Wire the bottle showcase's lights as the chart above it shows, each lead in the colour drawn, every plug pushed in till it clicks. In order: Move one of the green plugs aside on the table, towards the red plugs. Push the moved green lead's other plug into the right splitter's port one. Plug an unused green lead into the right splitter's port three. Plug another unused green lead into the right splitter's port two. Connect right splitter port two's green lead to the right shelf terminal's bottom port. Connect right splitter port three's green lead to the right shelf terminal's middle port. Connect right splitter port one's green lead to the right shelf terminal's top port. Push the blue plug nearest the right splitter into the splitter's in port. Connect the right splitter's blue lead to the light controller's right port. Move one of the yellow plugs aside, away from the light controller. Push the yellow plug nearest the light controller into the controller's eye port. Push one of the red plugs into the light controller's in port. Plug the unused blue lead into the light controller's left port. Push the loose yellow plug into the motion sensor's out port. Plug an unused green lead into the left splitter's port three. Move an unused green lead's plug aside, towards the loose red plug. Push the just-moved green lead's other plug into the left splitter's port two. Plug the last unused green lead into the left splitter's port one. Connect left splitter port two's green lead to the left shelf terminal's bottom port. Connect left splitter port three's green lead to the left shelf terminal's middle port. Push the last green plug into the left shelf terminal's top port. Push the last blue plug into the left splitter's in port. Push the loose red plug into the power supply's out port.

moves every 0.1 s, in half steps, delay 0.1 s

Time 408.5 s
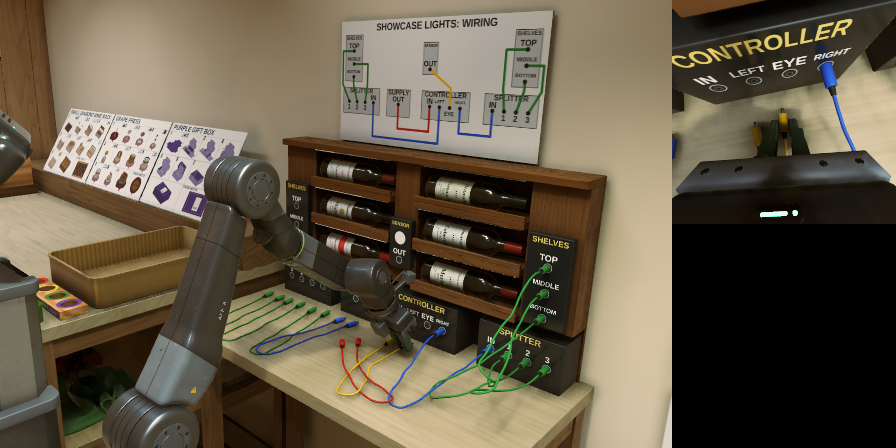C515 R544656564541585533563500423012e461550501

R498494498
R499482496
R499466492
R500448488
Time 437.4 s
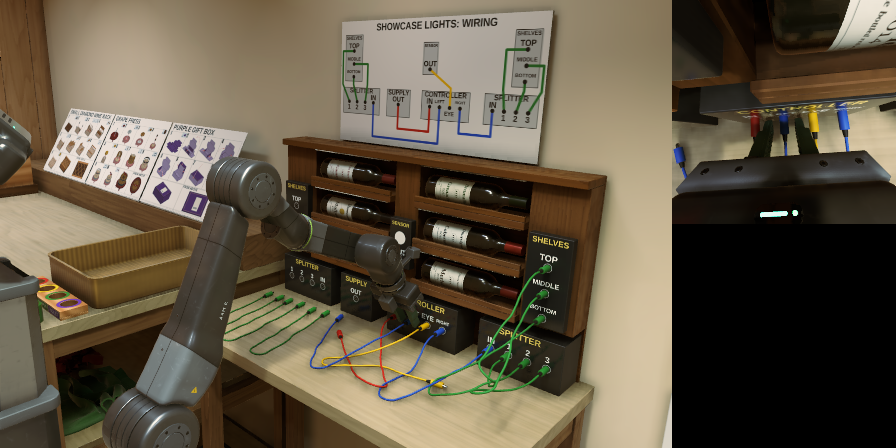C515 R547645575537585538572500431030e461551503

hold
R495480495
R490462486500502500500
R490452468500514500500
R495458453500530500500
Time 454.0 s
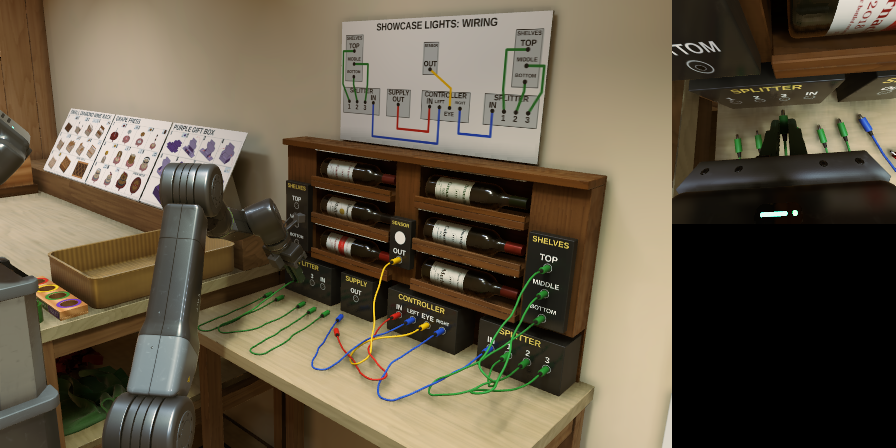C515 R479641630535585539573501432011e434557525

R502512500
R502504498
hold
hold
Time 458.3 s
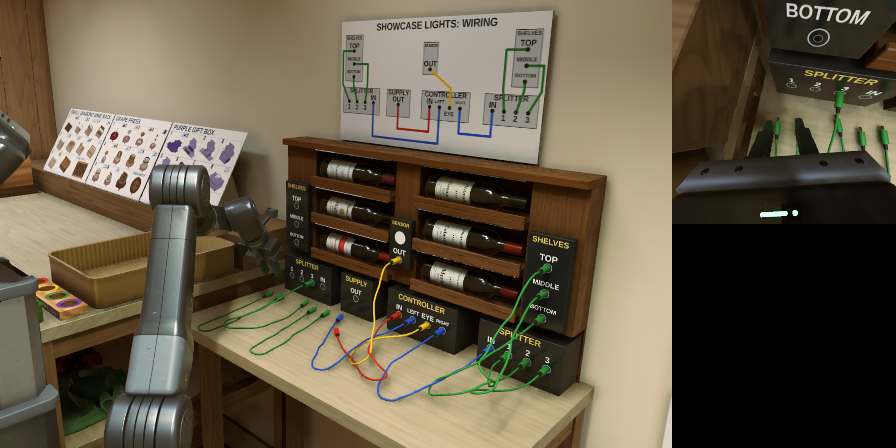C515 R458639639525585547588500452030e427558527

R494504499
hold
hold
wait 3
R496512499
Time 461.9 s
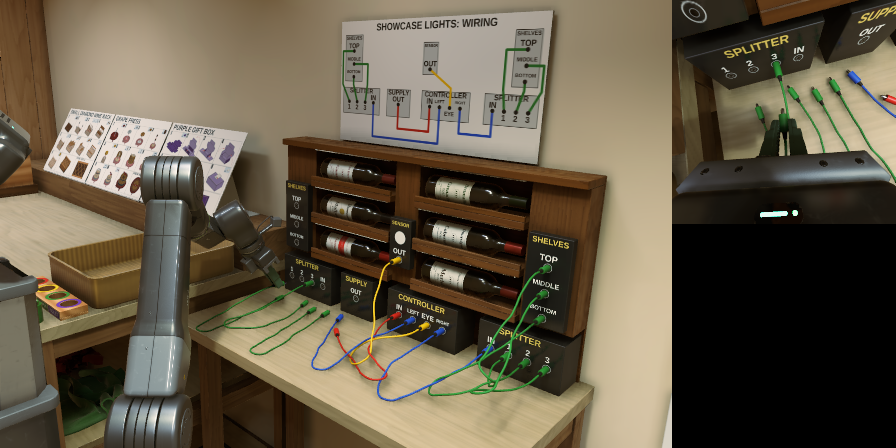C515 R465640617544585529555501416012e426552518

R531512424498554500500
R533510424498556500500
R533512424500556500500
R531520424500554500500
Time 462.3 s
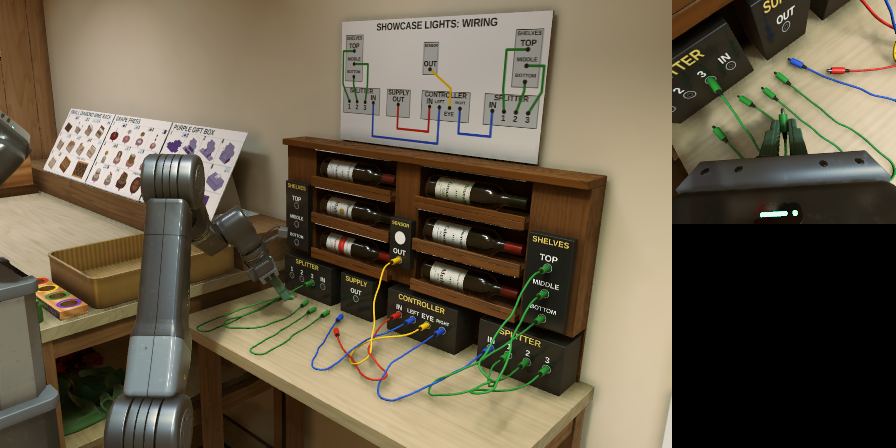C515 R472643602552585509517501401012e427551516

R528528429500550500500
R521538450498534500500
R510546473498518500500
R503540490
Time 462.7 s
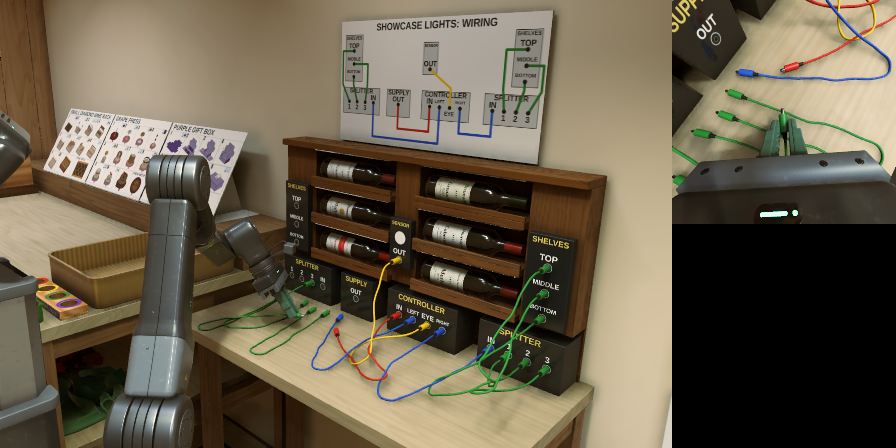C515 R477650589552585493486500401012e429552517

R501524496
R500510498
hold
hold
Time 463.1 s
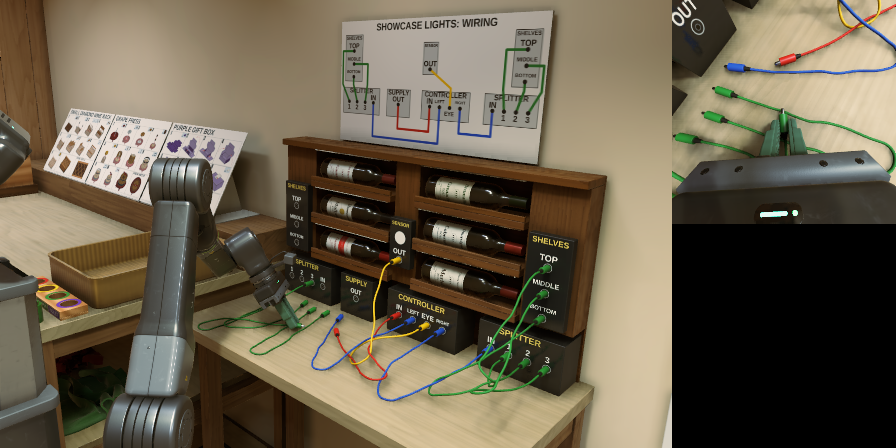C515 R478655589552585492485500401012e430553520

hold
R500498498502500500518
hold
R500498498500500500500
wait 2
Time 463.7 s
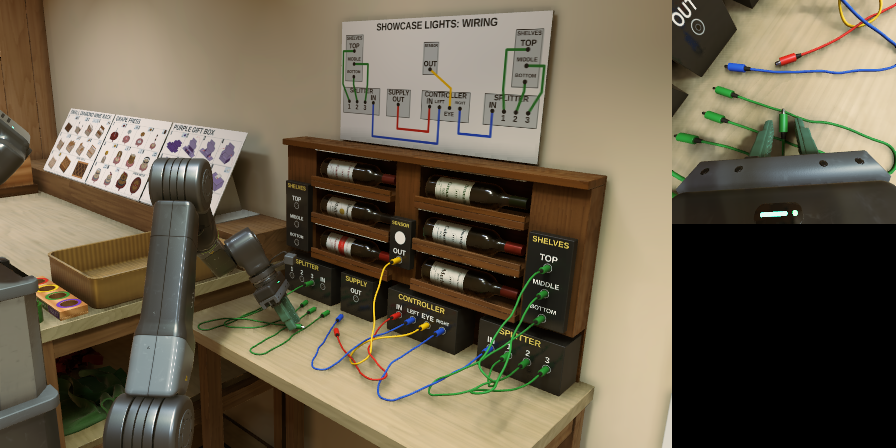C515 R478655589552585492485500401030e430553520

hold
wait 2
R500478498
R500454498
R498430502500496500500
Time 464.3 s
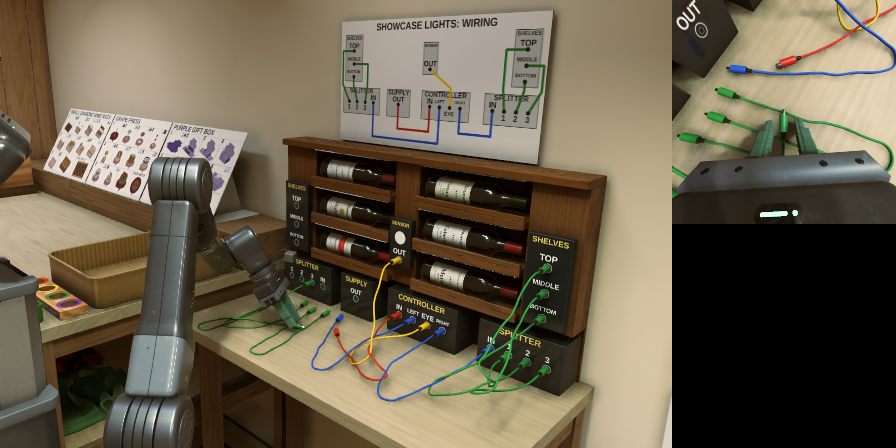C515 R478652589552585492485500401030e430553520

R494418513500488500500
R488434539500470500500
R481460560500452500500
R478482572500442500500
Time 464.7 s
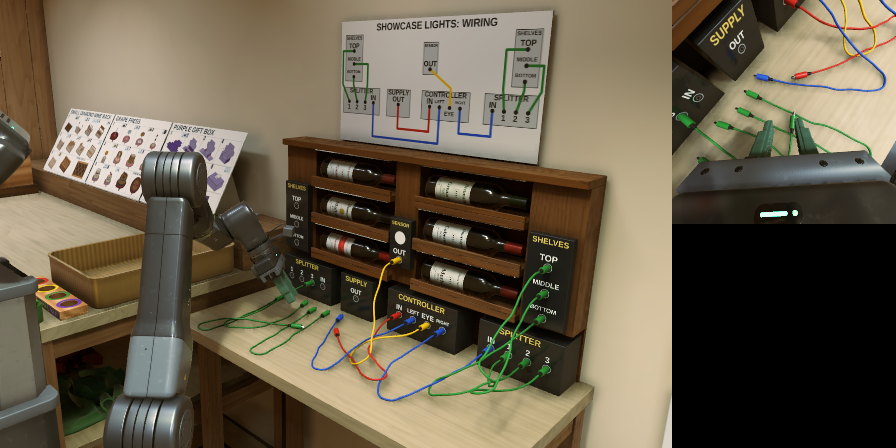C515 R476638595553585500501500400030e429550514

R477488576500440500500
R477490576502440500500
R475492575502442500500
R473494577502442500500
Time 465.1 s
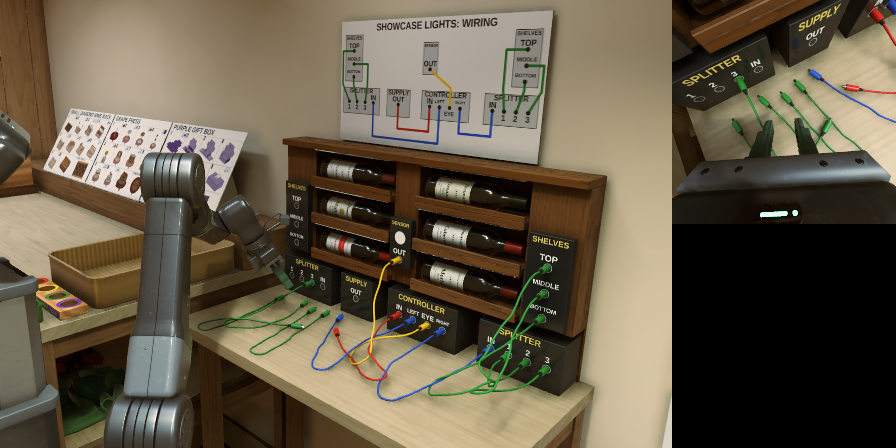C515 R471636611548585523543500410030e428550515

R473500579502442500500
R476510571502450500500
R481518562500462500500
R485520546500474500500
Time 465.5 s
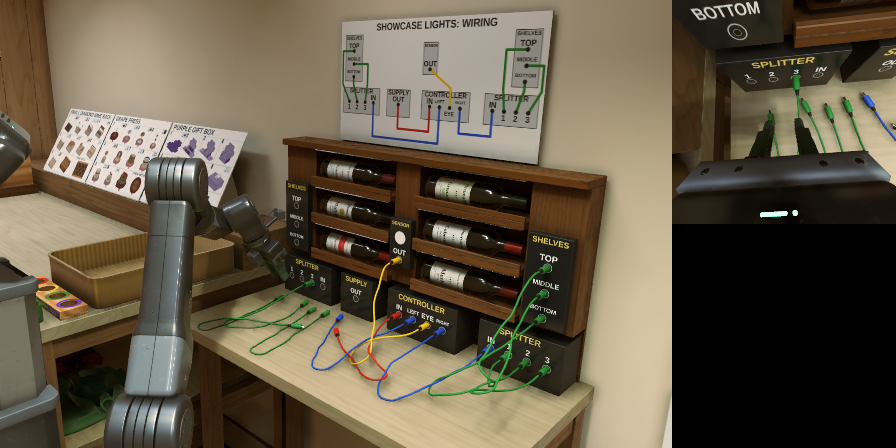C515 R466637626537585538572500431030e428553520

R490516529502486500500
R494508513502494500500
R497502506
hold
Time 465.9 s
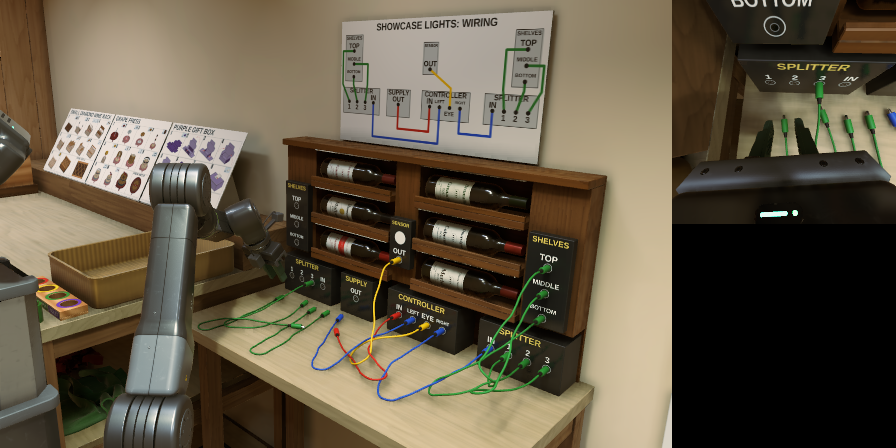C515 R463640634532585543581500441030e428556525

hold
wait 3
R500514498
R500530498
R500546498
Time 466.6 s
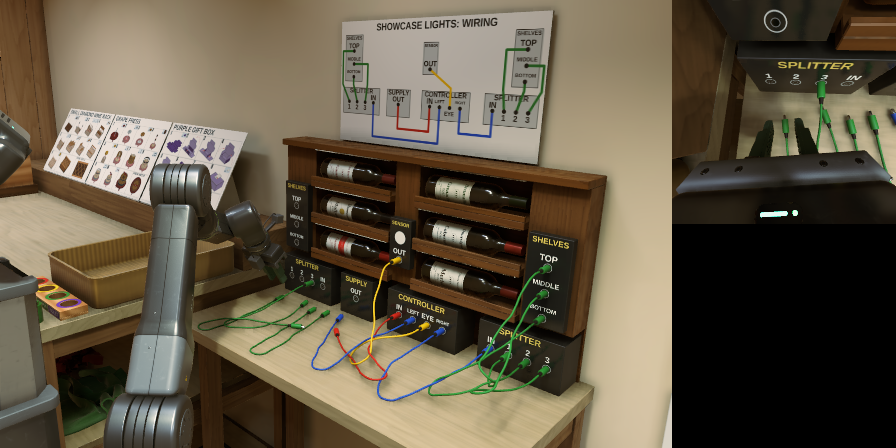C515 R463643634532585543580500441030e428557526

R500550498
R501544496500498500500
R501534496
R500522498
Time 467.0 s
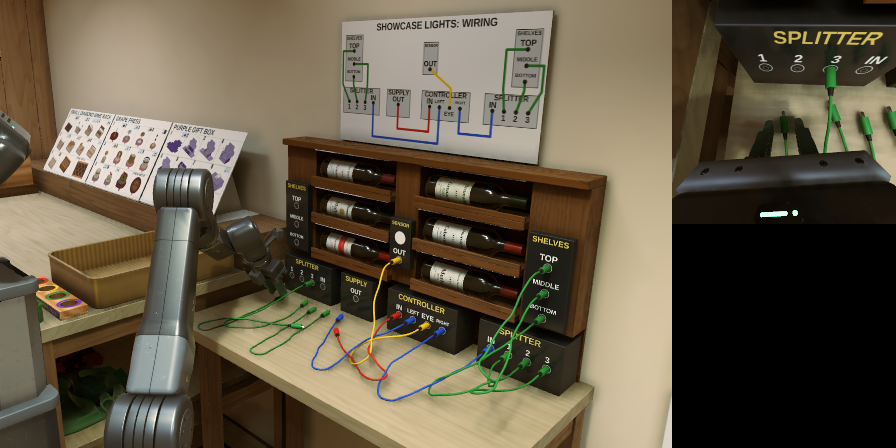C515 R463653634531585543581500441030e428560529

R500514498
hold
hold
hold
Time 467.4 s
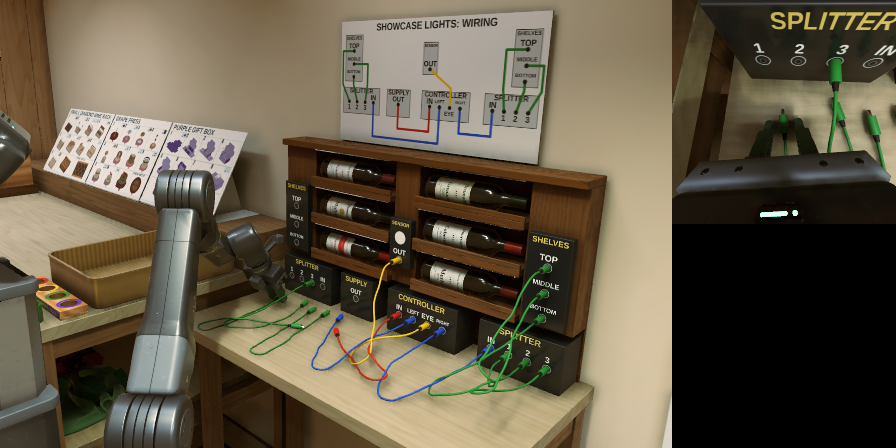C515 R463656634531585543581500441030e429561531

R500498498500500500470
hold
hold
hold
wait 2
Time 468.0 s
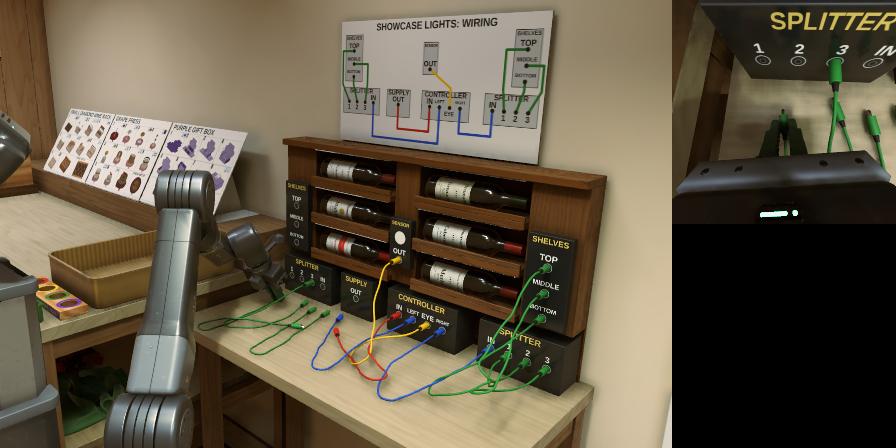C515 R463656634531585543581500441012e429561531

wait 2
R500482498
R500464498
R502444498
R508432499500504500500
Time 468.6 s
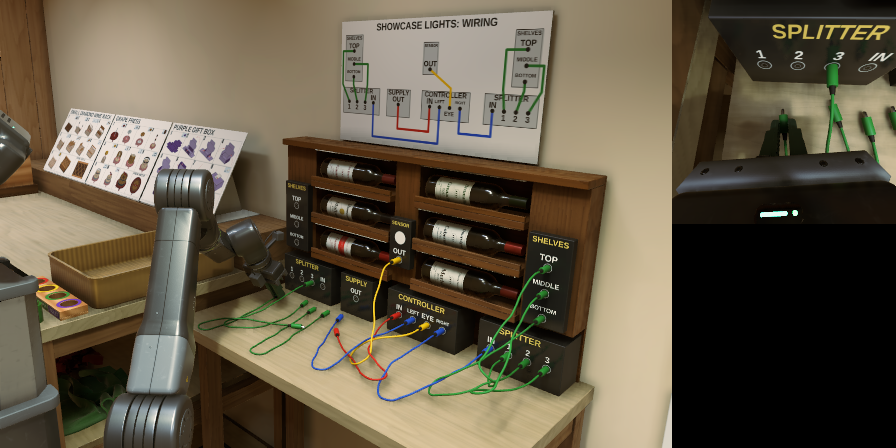C515 R463652634531585543581500441011e428560529

R522428505500512500500
R535440509500518500500
R537480511500518500500
R529520512500514500500
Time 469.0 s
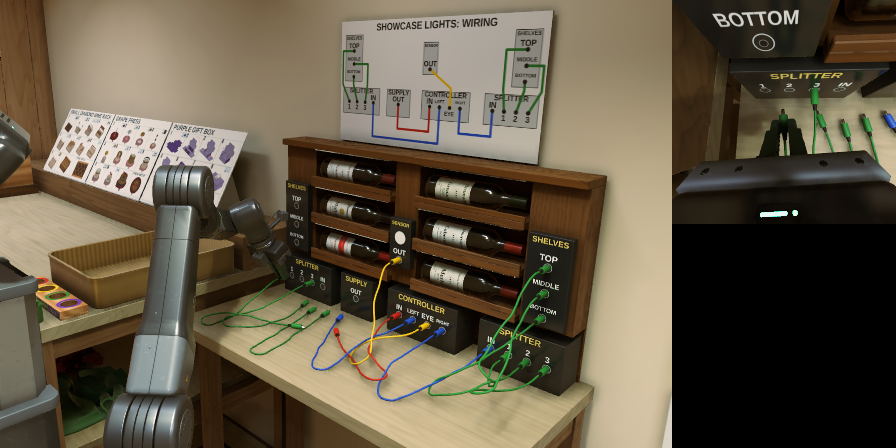C515 R468639635534585540576500435011e429558527

R519534511
R511524506
R504510501
R500504498
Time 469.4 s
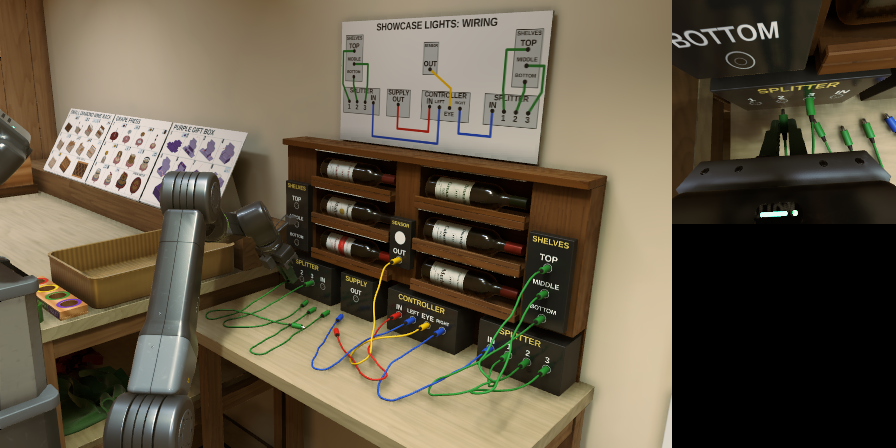C515 R472644638536585538572500431011e431562532

hold
hold
hold
hold
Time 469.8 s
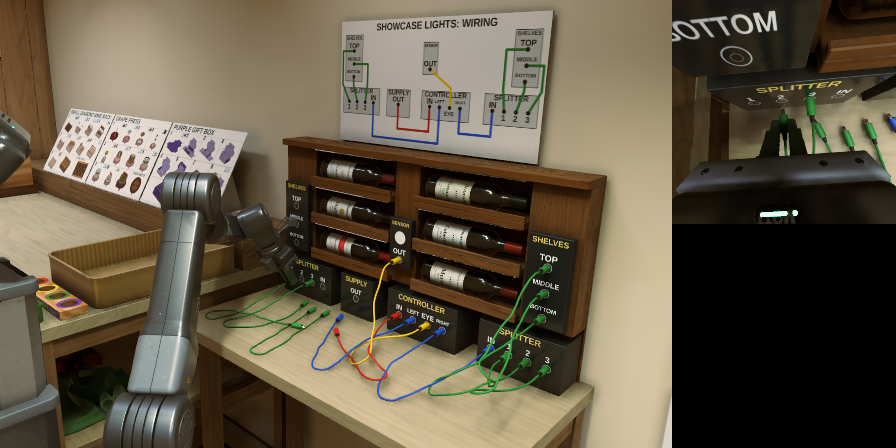C515 R472645638536585538572500431011e431562532

hold
R502498500
R506498503
R507498505
R507498505
R505498505
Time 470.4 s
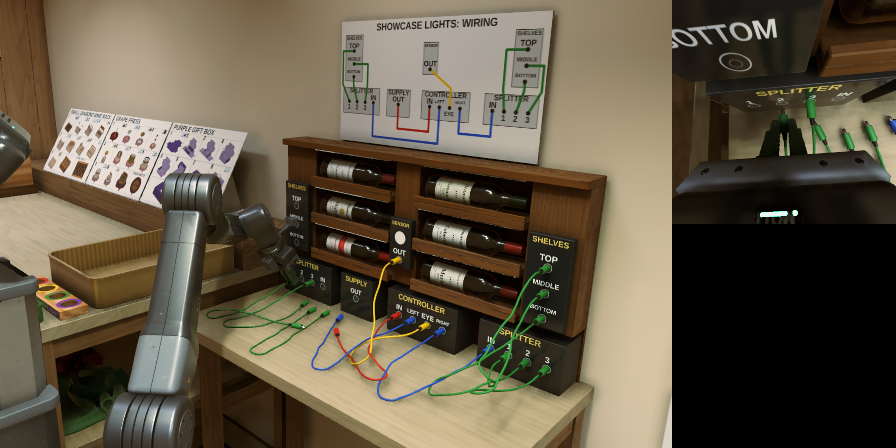C515 R473645639536585538572500431011e431563533

R505498505
R507498505
R507498505
R507498505
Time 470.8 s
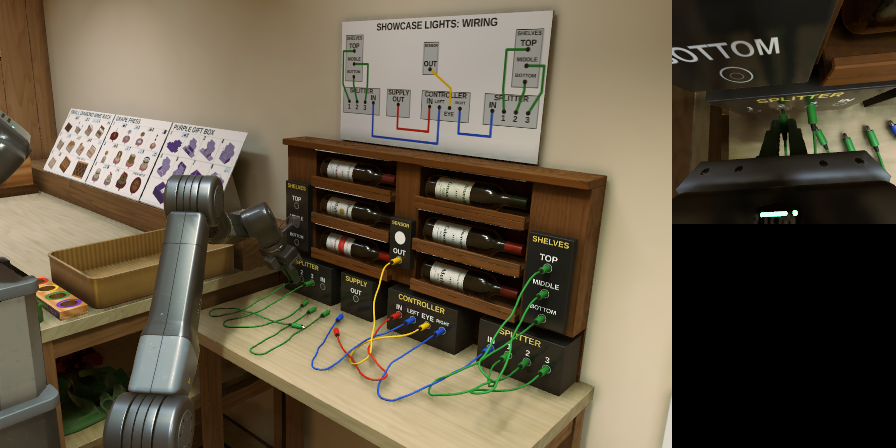C515 R474645641536585538572500431011e432564534

R509498507
R511498508
R511498510502500498500
R511498510
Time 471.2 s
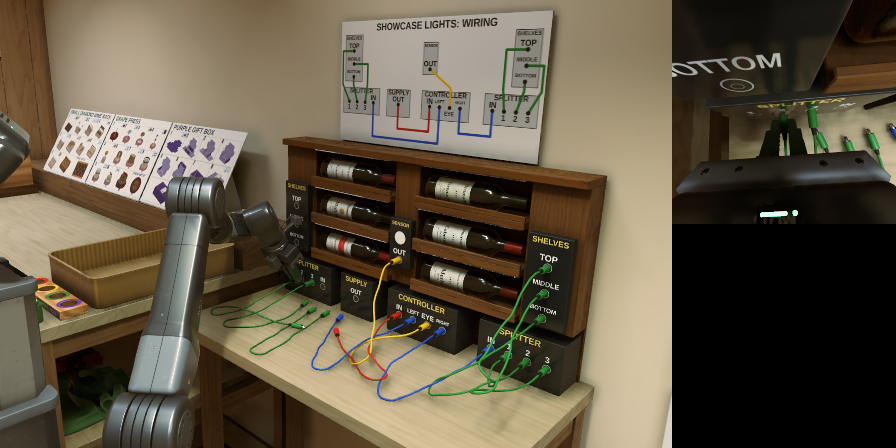C515 R475645642536585537572500431011e433565535

hold
hold
hold
R506498503504500499519
R504498501
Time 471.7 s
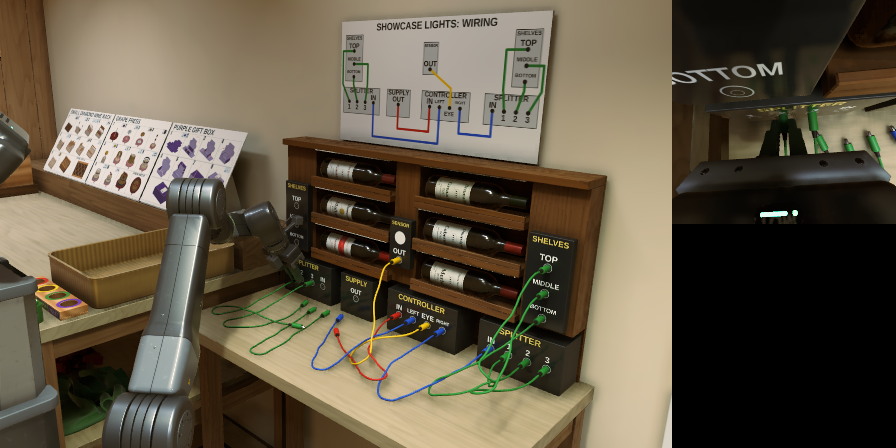C515 R476645642536585537572500431011e433566536

hold
hold
R504496501
R500498498
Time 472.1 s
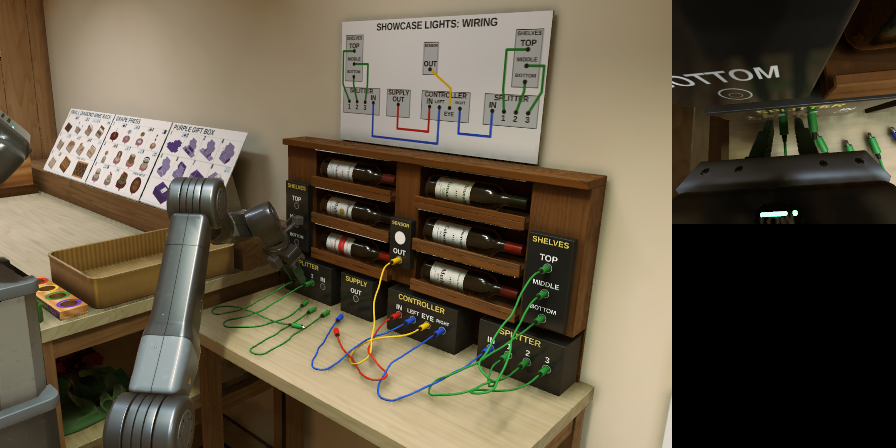C515 R476645642537585538572500431029e433565536

R499496496500500500500
hold
R500498498
hold
hold
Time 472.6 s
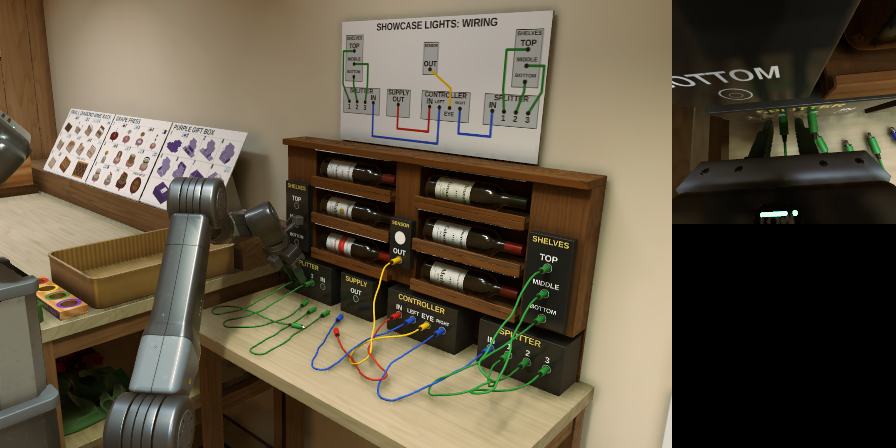C515 R476645643537585538572500431030e433565536

hold
R495478491
R493460481500498500500
R500450460500492500500
R513456437500486500500
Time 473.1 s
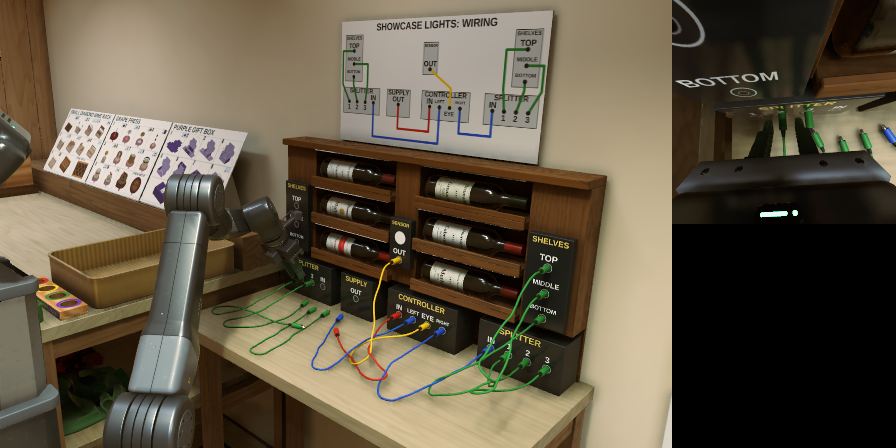C515 R475640640536585539573500432030e432563533

R530474415500482500500
R541498407500478500500
R540514417500482500500
R530520433500488500500
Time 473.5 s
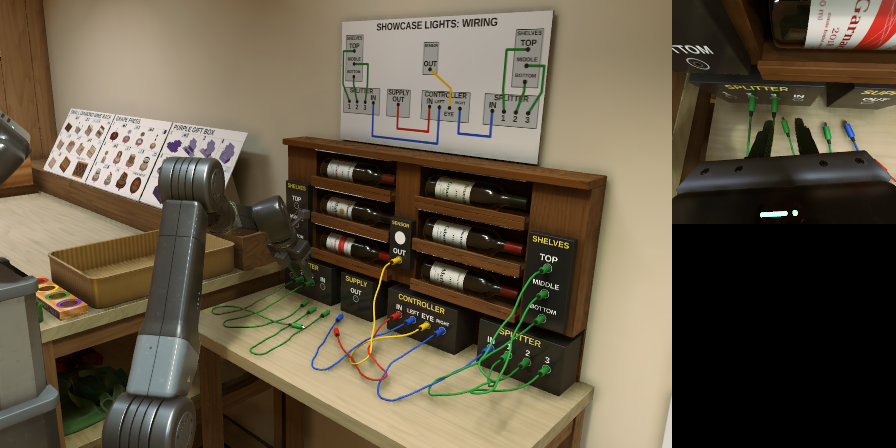C515 R482636623530585544582500443030e435553518

R519520452500494500500
R515514468
R506508483
R503504492
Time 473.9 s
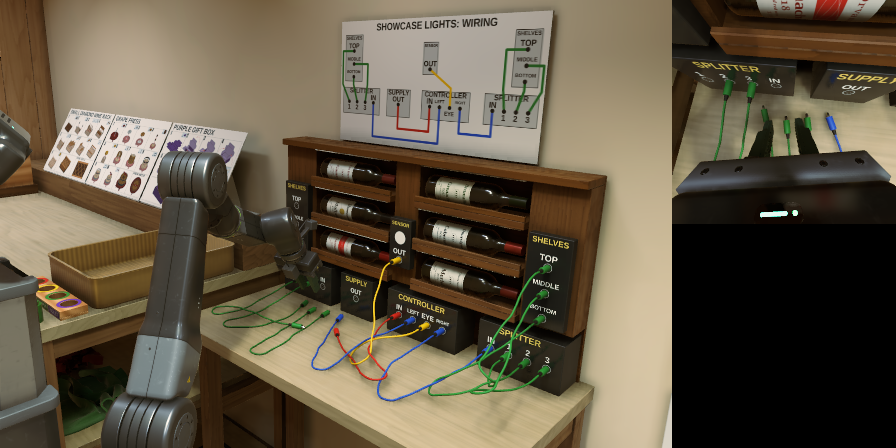C515 R486640614529585545584500446030e437549512

hold
hold
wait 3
R500512498500498500500
R500528498
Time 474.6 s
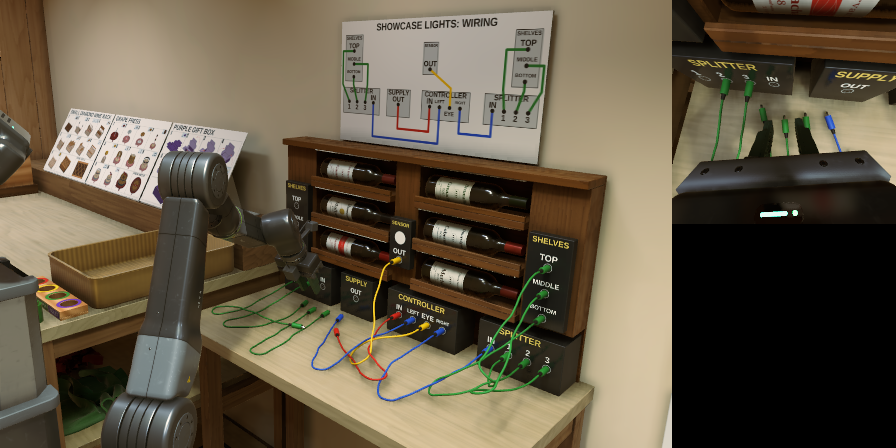C515 R487641614529585545584500446030e437549512

R500544498500498500500
R498552498500498500500
R500546498
R500534498
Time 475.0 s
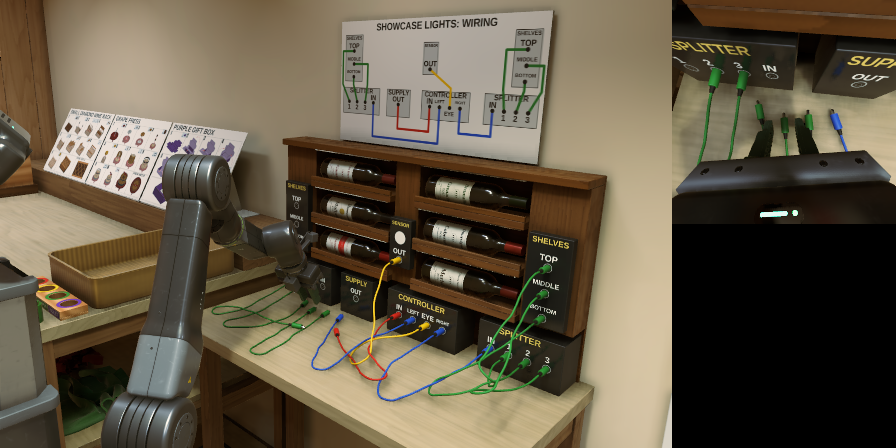C515 R487650614528585545585500447030e439551516

R501522496
R498512498
R498506498
hold
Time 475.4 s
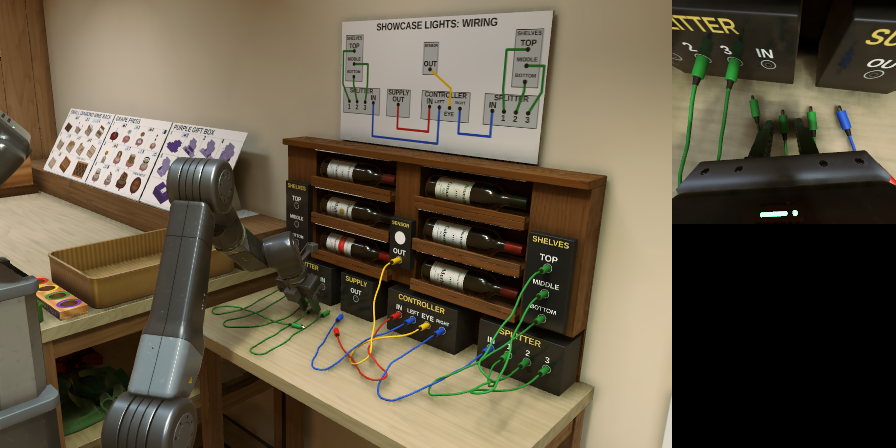C515 R487655614528585545585500447030e439553518

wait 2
R501498496500500500470
hold
R500496498
hold
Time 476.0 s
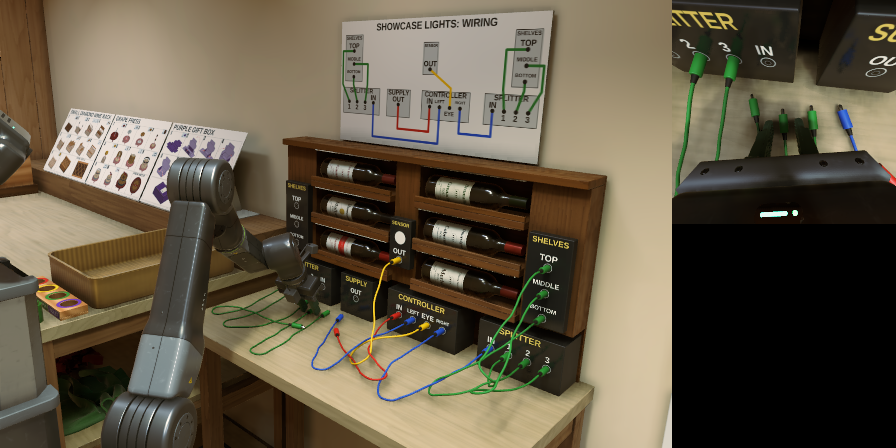C515 R487656613528585545585500447021e439553519

hold
hold
R498490500
R496472501
R493450505
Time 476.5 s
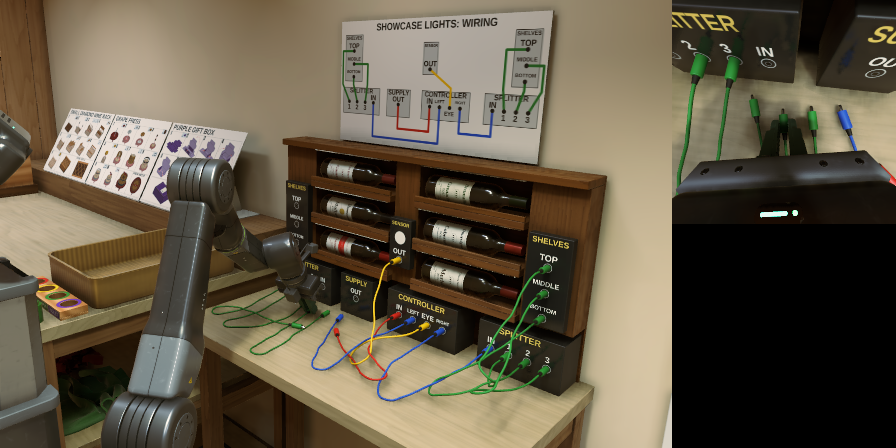C515 R486655614528585545585500447011e439553518

R490430511
R478428525500504500500
R463436545500508500500
R449456561500512500500
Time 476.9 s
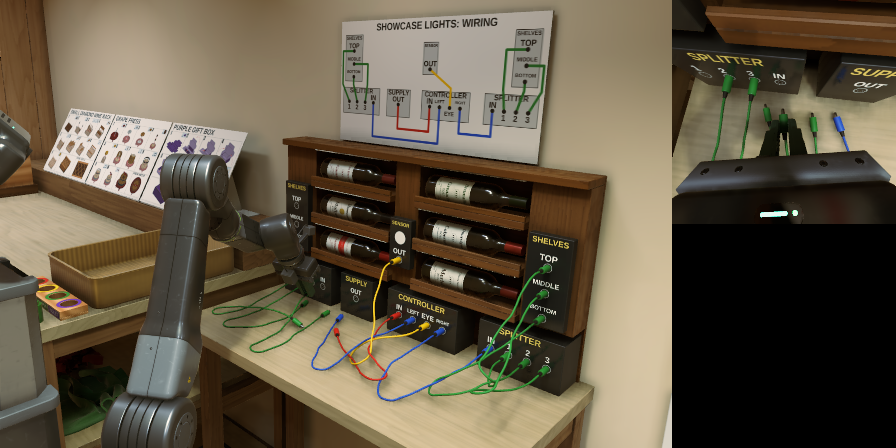C515 R484643617528585545584500446011e437551515

R441478572500516500500
R438494578502518500500
R438500578502516500500
R450510568502514500500
